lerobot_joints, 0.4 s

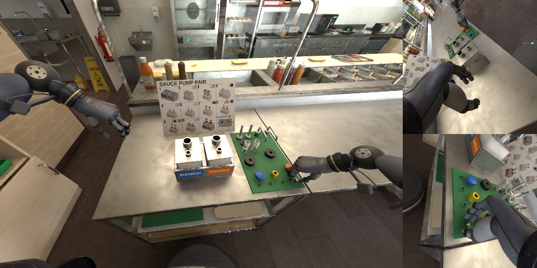R joints 57 85 -77 101 120 -53 -72, 420 -384 26, 0 0 -100, 34 94 0, 19, tips 15 30 125, 23 64 126, 6 64 126, -10 40 66, -22 39 60. L joints 98 76 -86 102 126 -82 -57, 441 322 232, -1 0 -100, -10 100 0, 44, tips 15 -17 124, 23 -76 126, 6 -77 125, -10 -40 66, -21 -39 59. Torso joints 647. Base. Camera 132 4 562, 71 4 -71, 5 -100 0
{"right_j1.pos": 57.3, "right_j2.pos": 84.8, "right_j3.pos": -77.4, "right_j4.pos": 100.7, "right_j5.pos": 120.3, "right_j6.pos": -53.4, "right_j7.pos": -71.6, "right_grip.pos": 20, "right_thumb_x.pos": 15.0, "right_thumb_y.pos": 29.8, "right_thumb_z.pos": 124.8, "right_index_x.pos": 23.4, "right_index_y.pos": 63.9, "right_index_z.pos": 125.6, "right_middle_x.pos": 5.9, "right_middle_y.pos": 64.2, "right_middle_z.pos": 125.9, "right_ring_x.pos": -9.8, "right_ring_y.pos": 40.4, "right_ring_z.pos": 66.0, "right_little_x.pos": -21.5, "right_little_y.pos": 39.3, "right_little_z.pos": 59.9, "left_j1.pos": 98.3, "left_j2.pos": 76.4, "left_j3.pos": -85.8, "left_j4.pos": 101.7, "left_j5.pos": 125.8, "left_j6.pos": -82.0, "left_j7.pos": -57.4, "left_grip.pos": 46, "left_thumb_x.pos": 15.0, "left_thumb_y.pos": -17.3, "left_thumb_z.pos": 124.4, "left_index_x.pos": 23.4, "left_index_y.pos": -76.3, "left_index_z.pos": 125.7, "left_middle_x.pos": 5.8, "left_middle_y.pos": -76.7, "left_middle_z.pos": 125.4, "left_ring_x.pos": -10.0, "left_ring_y.pos": -40.0, "left_ring_z.pos": 65.9, "left_little_x.pos": -21.2, "left_little_y.pos": -38.8, "left_little_z.pos": 59.5, "t1.pos": 647.4, "forward.pos": 0.0, "left.pos": 0.0, "turn_left.pos": 0.0}

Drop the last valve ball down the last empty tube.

{"right_j1.pos": 57.4, "right_j2.pos": 84.9, "right_j3.pos": -77.3, "right_j4.pos": 100.8, "right_j5.pos": 120.3, "right_j6.pos": -53.4, "right_j7.pos": -71.6, "right_grip.pos": 6, "right_thumb_x.pos": 15.0, "right_thumb_y.pos": 36.8, "right_thumb_z.pos": 124.8, "right_index_x.pos": 23.4, "right_index_y.pos": 57.9, "right_index_z.pos": 125.6, "right_middle_x.pos": 5.9, "right_middle_y.pos": 58.2, "right_middle_z.pos": 125.9, "right_ring_x.pos": -9.9, "right_ring_y.pos": 40.5, "right_ring_z.pos": 65.6, "right_little_x.pos": -21.3, "right_little_y.pos": 39.3, "right_little_z.pos": 59.9, "left_j1.pos": 98.3, "left_j2.pos": 76.4, "left_j3.pos": -85.8, "left_j4.pos": 101.8, "left_j5.pos": 125.8, "left_j6.pos": -82.0, "left_j7.pos": -57.4, "left_grip.pos": 46, "left_thumb_x.pos": 15.0, "left_thumb_y.pos": -16.7, "left_thumb_z.pos": 124.4, "left_index_x.pos": 23.4, "left_index_y.pos": -76.4, "left_index_z.pos": 125.7, "left_middle_x.pos": 5.8, "left_middle_y.pos": -76.5, "left_middle_z.pos": 125.4, "left_ring_x.pos": -10.1, "left_ring_y.pos": -40.2, "left_ring_z.pos": 65.5, "left_little_x.pos": -21.5, "left_little_y.pos": -39.5, "left_little_z.pos": 58.7, "t1.pos": 647.4, "forward.pos": 0.0, "left.pos": 0.0, "turn_left.pos": 0.0}
